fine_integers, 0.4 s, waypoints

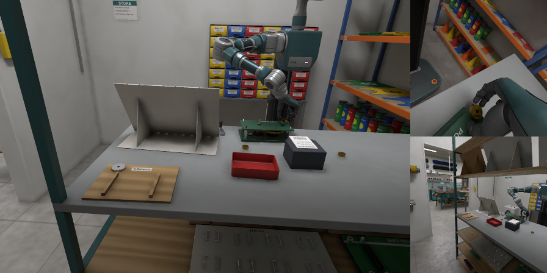R 426 -149 80, 0 -1 -100, -31 95 -1, 34, tips 15 22 124, 24 71 125, 6 72 125, -10 40 66, -21 39 60. Base. Camera 1528 -601 455, -92 5 -39, 5 100 2
42621,-14922,7983,-4938,31022,-184,3380,1510,2245,12408,2358,7094,12530,604,7156,12504,-970,3984,6577,-2126,3901,5960,0,0,0

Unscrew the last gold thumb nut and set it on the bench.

42635,-14867,8007,5521,30859,-119,2406,1510,2645,12408,2359,6454,12533,604,6580,12506,-974,3975,6576,-2066,3898,5888,-1,-2,2
